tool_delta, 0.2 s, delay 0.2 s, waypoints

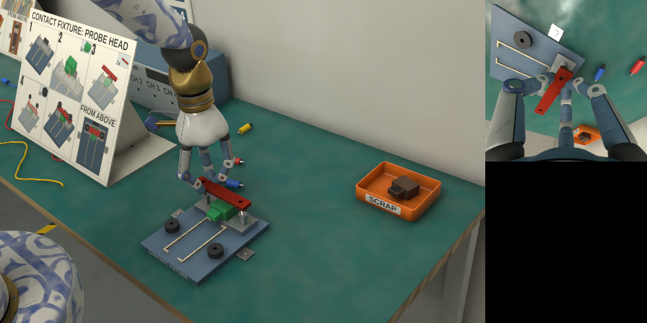R -117 576 790, 4 100 -4, 69 0 72, 11, tips 0 -29 146, 5 3 146, -5 3 146. Base. Camera 651, -6 57 82, 99 11 0

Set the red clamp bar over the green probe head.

R500500502501499500508t500521491i476487479m525486479 B500500500
